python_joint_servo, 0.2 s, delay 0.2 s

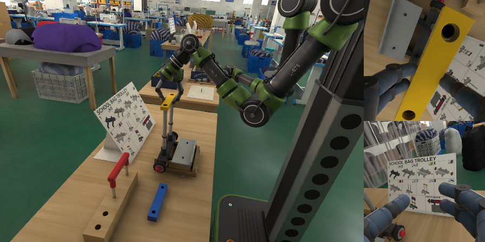R joints 44 -13 108 90 -108 17, 472 -275 324, 90 40 -15, 38 -91 -14, 36, tips 0 -27 145, 12 26 147, -12 26 146. L joints -24 16 110 -26 -93 -147, 554 66 330, 2 1 -100, 95 32 2, 29, tips 0 26 145, 12 -17 146, -12 -25 146. Torso joints 707. Base. Camera 371 869 685, 13 -86 -49, -98 -19 7
right.servo_j([0.767, -0.218, 1.879, 1.576, -1.877, 0.291])
right.gripper.move(0.036)
right.move_thumb(0.000, -0.027, 0.145)
right.move_index(0.012, 0.026, 0.147)
right.move_middle(-0.012, 0.026, 0.146)
left.servo_j([-0.419, 0.281, 1.926, -0.462, -1.624, -2.567])
left.gripper.move(0.029)
left.move_thumb(0.000, 0.026, 0.145)
left.move_index(0.012, -0.017, 0.146)
left.move_middle(-0.012, -0.025, 0.146)
torso.move(0.707)
base.move(0.000, 0.000, 0.000)

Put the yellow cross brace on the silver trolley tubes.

left.servo_j([-0.418, 0.253, 1.905, -0.461, -1.579, -2.545])
left.gripper.move(0.015)
left.move_thumb(0.000, 0.016, 0.142)
left.move_index(0.012, -0.006, 0.142)
left.move_middle(-0.012, -0.016, 0.144)
